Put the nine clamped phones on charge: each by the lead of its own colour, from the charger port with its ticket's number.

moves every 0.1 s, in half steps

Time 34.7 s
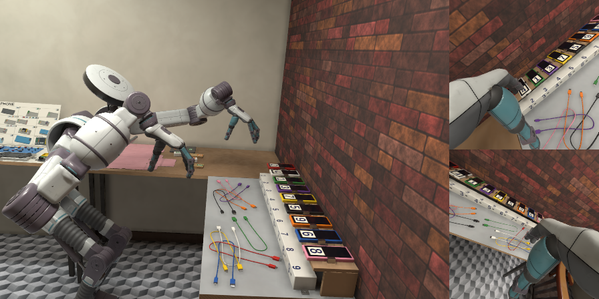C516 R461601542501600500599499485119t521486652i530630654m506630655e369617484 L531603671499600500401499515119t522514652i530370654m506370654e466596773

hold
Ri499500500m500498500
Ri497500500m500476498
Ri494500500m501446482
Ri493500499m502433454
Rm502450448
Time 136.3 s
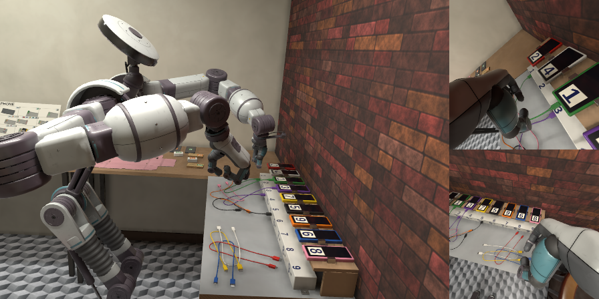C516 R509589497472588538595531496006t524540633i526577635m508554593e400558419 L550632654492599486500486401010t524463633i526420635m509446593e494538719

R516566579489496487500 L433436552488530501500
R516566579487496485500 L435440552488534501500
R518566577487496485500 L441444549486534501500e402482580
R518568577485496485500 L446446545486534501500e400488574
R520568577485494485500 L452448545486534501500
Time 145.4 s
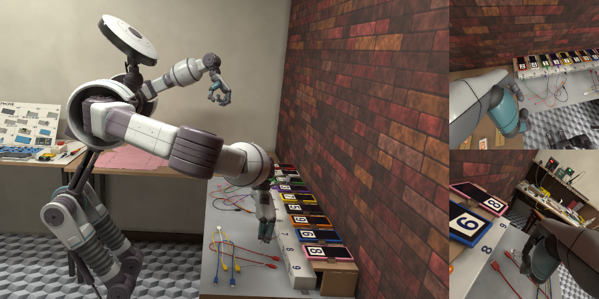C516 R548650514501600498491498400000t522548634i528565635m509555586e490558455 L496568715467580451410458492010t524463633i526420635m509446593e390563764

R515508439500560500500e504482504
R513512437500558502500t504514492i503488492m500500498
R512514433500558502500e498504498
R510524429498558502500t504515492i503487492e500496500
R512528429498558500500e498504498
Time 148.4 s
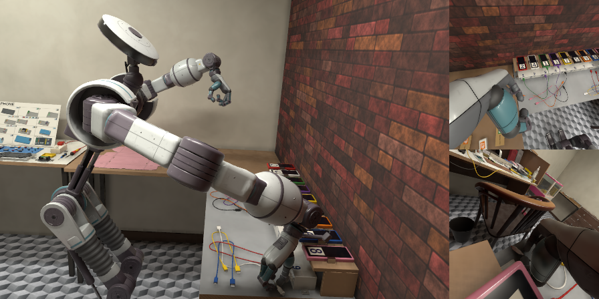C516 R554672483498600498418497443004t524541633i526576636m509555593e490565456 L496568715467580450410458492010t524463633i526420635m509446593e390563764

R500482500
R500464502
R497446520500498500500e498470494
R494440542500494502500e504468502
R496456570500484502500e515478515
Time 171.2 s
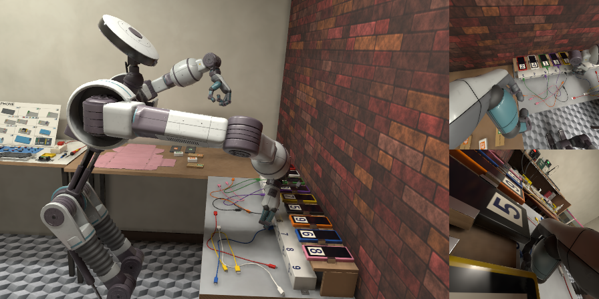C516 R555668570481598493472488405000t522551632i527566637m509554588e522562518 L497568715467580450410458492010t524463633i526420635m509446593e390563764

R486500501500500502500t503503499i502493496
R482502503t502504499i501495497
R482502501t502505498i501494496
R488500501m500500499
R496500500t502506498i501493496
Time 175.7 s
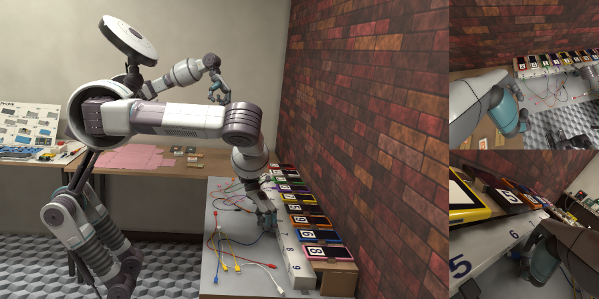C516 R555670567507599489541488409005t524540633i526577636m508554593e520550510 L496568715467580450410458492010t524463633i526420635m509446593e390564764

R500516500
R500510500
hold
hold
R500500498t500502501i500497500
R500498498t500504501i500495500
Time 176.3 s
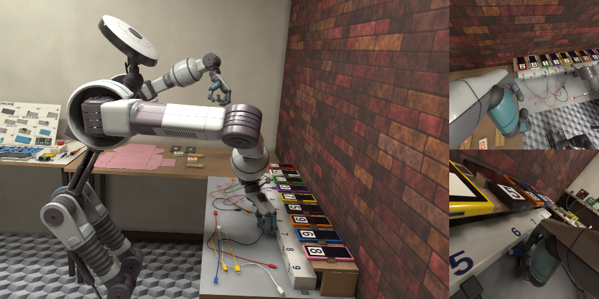C516 R555672567507599490541488409004t524541633i526577636m508554593e520552510 L496568715467580450410458492010t524463633i526420635m509446593e390564764

Rt500504500
Rt500504500i501495500
Rt500504500i501495500
Rt500503500i501495500
Rt500504499i500494499
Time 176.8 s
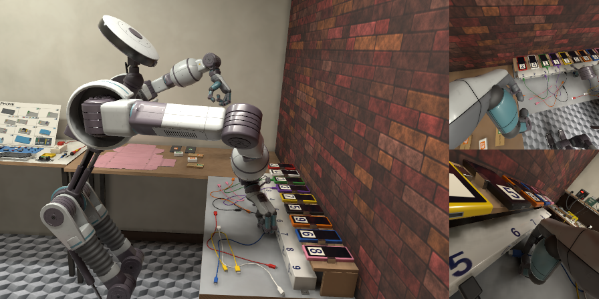C516 R555672567507599490541488409000t524546634i527570636m508554593e520552510 L496568715467580450410458492010t524463633i526420635m509446593e390564764

R502500500t500505499i500499499
hold
Rt501503498i501496498
Rm500500498
Rm500500497
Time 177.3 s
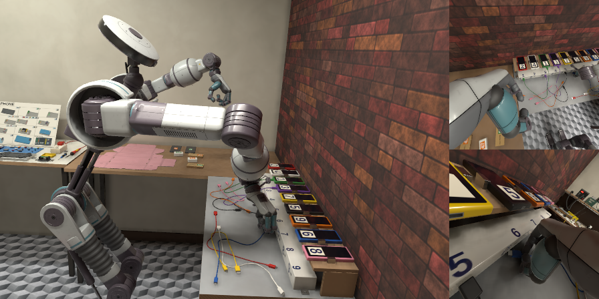C516 R555672567507599490541488409000t523549633i528567635m508554592e520551510 L496568715467580450410458492010t524463633i526420635m509446593e390564764

hold
hold
R492498500i500496498m500500499
R484494501
R484492501500504500500
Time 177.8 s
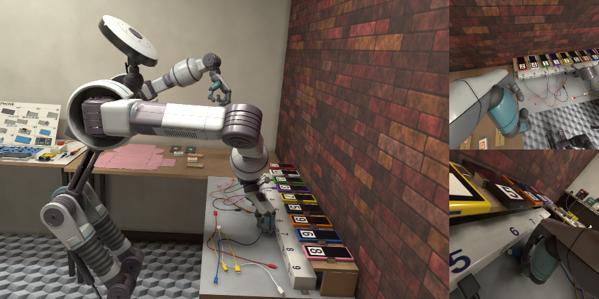C516 R554672567507599490541488410000t524548633i528566635m508554590e520551509 L496568715467580450410458492010t524463633i526420635m509446593e390564764

R486492501500508502500t501504498i501496498m500500499
R486494501502514504500m500500498
R486494503504522506500t501505498i501495498m500500497
R488492505506528508500t501506497i501494497m500500497
R490490505505532510500m500500497
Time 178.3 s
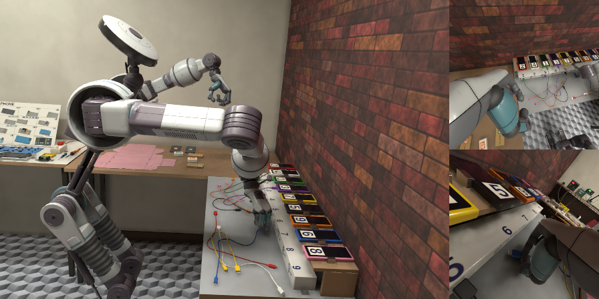C516 R550669567502600492529491405000t524548633i528566635m508554587e520552508 L496568715467580450410458492010t524463633i526420635m509446593e390564764

R490490505505532510500t501507496i501493496m500500497
R492492506505532510500t501508496
R500494508502530508500i502492496m500500498e503508510
R507496510502526508500t502509496m500501498
R511496509502520506500i502491495
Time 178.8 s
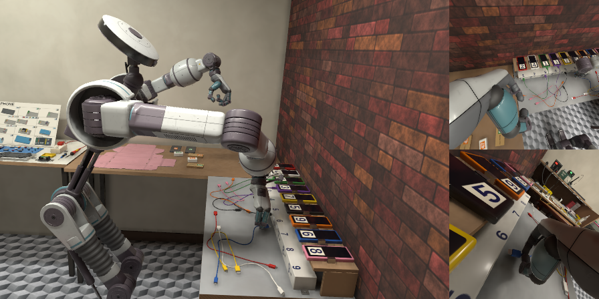C516 R549667569491600496498496400000t524548633i529566636m508555583e520555509 L496568715467580451410458492010t524463633i526420635m509446593e390563764

R510498505500514506500t501510495
Rt501508496i500493496
Rt501505498i500495498
Rt501504498i500496498m500499502
Rt501505498m500499503
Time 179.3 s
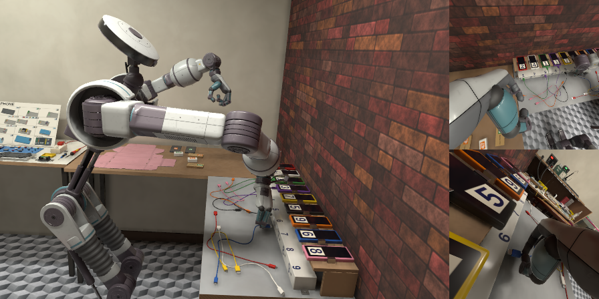C516 R550667570489599497492496400000t524548634i528566636m508555582e520556510 L496568715467580450410458492010t524463633i526420635m509446593e390563764

R500502500500500498500t501506497i501495497
R502502500496504496500i501494497
R502500502492508492500t501507496
R502498502489510491500i501493496m500500499
R502500502487510489500t502508496
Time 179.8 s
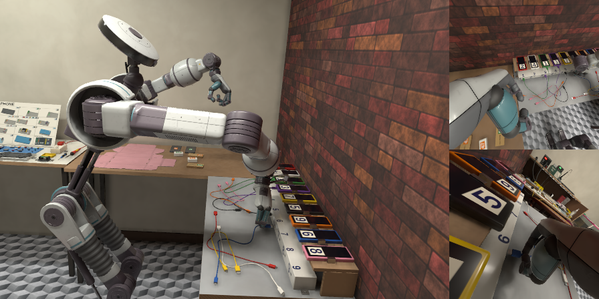C516 R550667570493599493487492401000t524548634i528566636m508554585e521557513 L496568715467580451410458492010t524463633i526420635m509446593e390563764

R502500504485510489500i502492496m500501498
R502500504485510489500t502509495i502492495
R502500502489508491500t502510495i502491495m500500498
R502500500492506492500m500500498
R502500500494504494500t501511494i501490494
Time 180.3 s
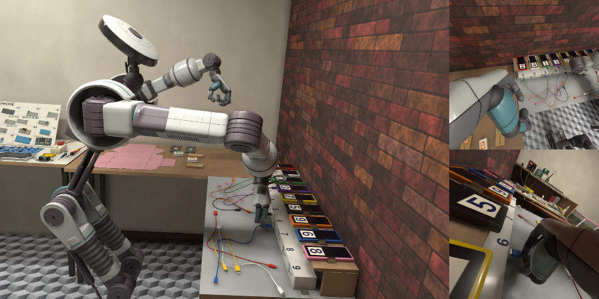C516 R551667570501599483478483404000t524548634i529565636m508555582e522558519 L496568715467580450410458492010t524463633i526420635m509446593e390563764

Rm500501498
Rt502512494i502489494
Rm500500498
hold
R500498500504498502500t501511494
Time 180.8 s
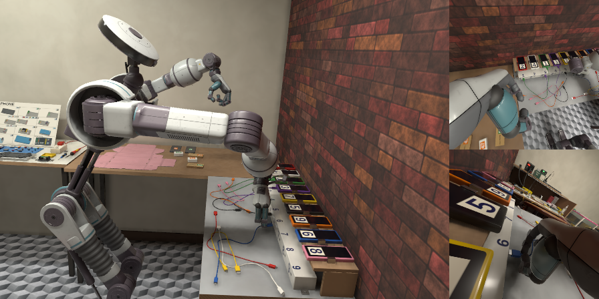C516 R551667570502598481477482404000t525548634i531565636m508555579e522558520 L496568715467580450410458492010t524463633i526420635m509446593e390563764

R502498500508496504500t500508496i498492495
R504498498508496506500t500505497i498495497m500500502
R504500498508498506500t500504498i498496498m500499504
R506502500m500499506
R508502500
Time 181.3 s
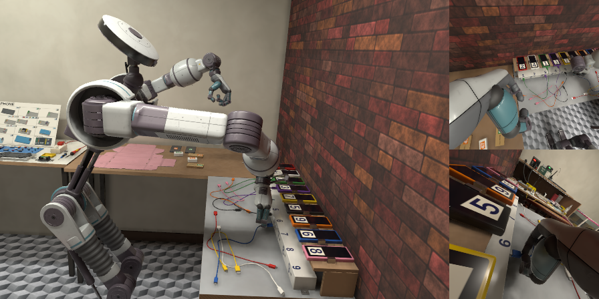C516 R552667570499599487480487403000t523548634i528565636m508555582e522558517 L496568715467580450410458492010t524463633i526420635m509446593e390563764

R508500502m500500503
R510498501i501496497m500500502
hold
R508500500m500500502
hold
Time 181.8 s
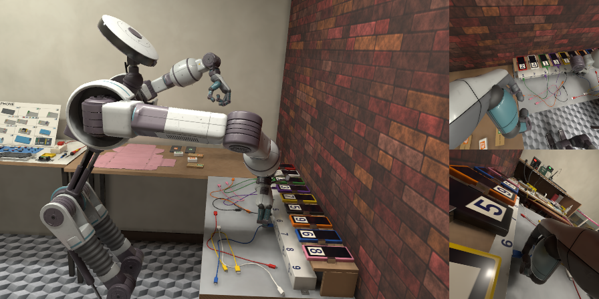C516 R553667570499599487480487403000t522548634i528566636m508554587e522558517 L496568715467580450410458492010t524463633i526420635m509446593e390563764

hold
Rm500500501
Rt503505498i500495498
Rt503506497
Ri501494497
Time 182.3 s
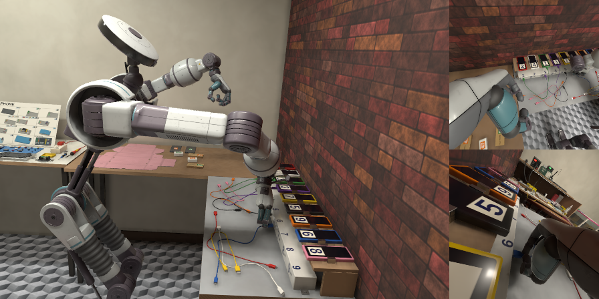C516 R554667570499599487480487403000t522548634i528565636m508554588e522558517 L496568715467580450410458492010t524463633i526420635m509446593e390563764

R504500500t503504498i501496498
R496500500
R490502501
R488502499500496502500
R490500499500494508500
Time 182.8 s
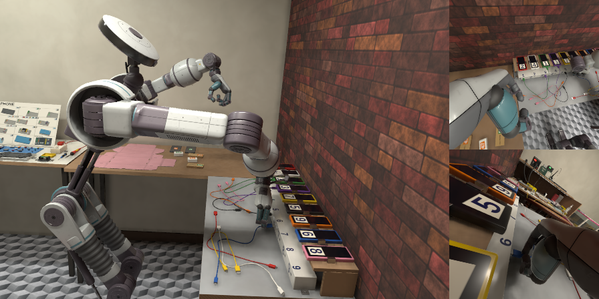C516 R552667570499599487481487403000t522548634i528565636m508554588e522558517 L497568715467580450410458492010t524463633i526420635m509446593e390563764

R492498498499490512500
R494500500499488514500
R496500500501490512500m500500499
R496500498500492508500
hold
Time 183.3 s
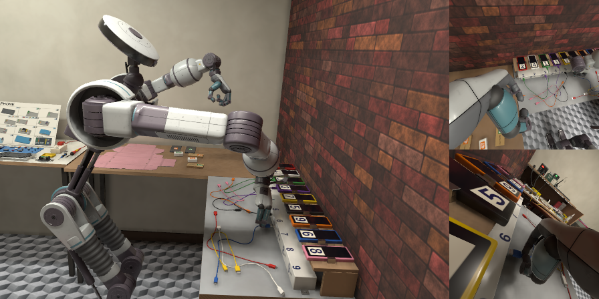C516 R550667570490599487490486401000t522548634i528565636m508554588e522558517 L496568715467580450410458492010t524463633i526420635m509446593e390563764

R498500500500498502500
hold
hold
R502500500496506498500
R502498502492512496500
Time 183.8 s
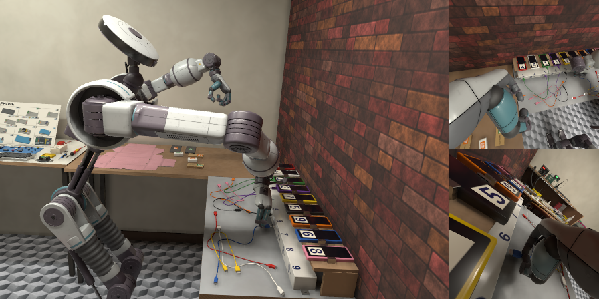C516 R550667570489598486491485402000t522548634i528565636m508554587e522558517 L496568715467580450410458492010t524463633i526420635m509446593e390563764

R500498502490514497500
R500498502490516497500
R500498502490514495500
R502498502492512494500
R500500500496508498500
